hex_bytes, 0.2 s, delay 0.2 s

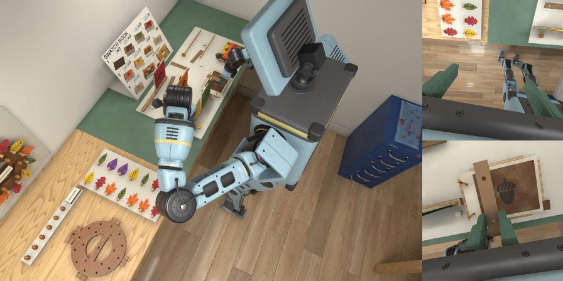R 136 1227 1001, -23 97 11, 41 -1 91, 21. L -52 891 486, 0 100 0, 55 0 83, 110. Base. Camera 2120, 5 89 45, 100 -6 0

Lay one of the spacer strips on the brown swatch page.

82D6F8838800800800FFF800800800800800800000800800800
